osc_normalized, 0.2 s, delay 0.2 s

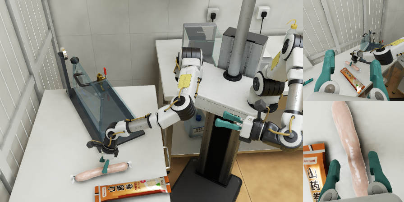R 545 -352 51, 36 -14 -92, -66 -74 -15, 58. L 462 115 517, 3 -100 -7, -92 0 -38, 72. Camera 1132 260 1154, -65 -39 -66, -52 86 0

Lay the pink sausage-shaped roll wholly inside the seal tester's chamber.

[0.018, -0.009, -0.045, 0.000, 0.000, 0.000, -0.61, 0.000, 0.000, 0.000, 0.000, 0.000, 0.000, -1.00]
